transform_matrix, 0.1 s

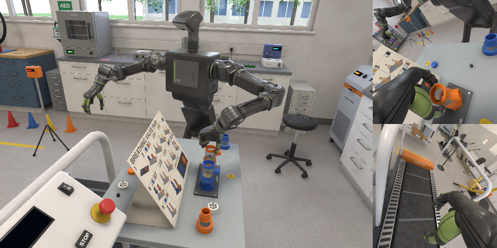R 454 -363 181, 1 3 -100, 99 -15 1, 64, tips 15 7 124, 24 86 126, 6 86 125, -10 41 66, -22 39 59. L 409 314 133, -1 1 -100, 28 96 1, 56, tips 15 -11 124, 24 -83 125, 6 -82 125, -10 -40 65, -21 -39 60. Base. Camera 1289 674 692, -79 -44 -43, -50 87 3
right matrix: 0.151 0.988 0.015 0.454 0.988 -0.151 0.030 -0.363 0.032 0.010 -0.999 0.181; gripper: 0.064; thumb: 0.015 0.007 0.124; index: 0.024 0.086 0.126; middle: 0.006 0.086 0.125; ring: -0.010 0.041 0.066; little: -0.022 0.039 0.059
left matrix: -0.961 0.278 -0.009 0.409 0.278 0.961 0.010 0.314 0.011 0.007 -1.000 0.133; gripper: 0.056; thumb: 0.015 -0.011 0.124; index: 0.024 -0.083 0.125; middle: 0.006 -0.082 0.125; ring: -0.010 -0.040 0.065; little: -0.021 -0.039 0.060
base: 0.000 0.000 0.000

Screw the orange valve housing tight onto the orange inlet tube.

right matrix: 0.151 0.988 0.014 0.454 0.988 -0.151 0.031 -0.363 0.032 0.009 -0.999 0.181; ring: -0.010 0.041 0.065; little: -0.021 0.039 0.059
left matrix: -0.982 -0.187 -0.004 0.409 -0.187 0.982 0.005 0.315 0.003 0.006 -1.000 0.134; ring: -0.010 -0.040 0.066
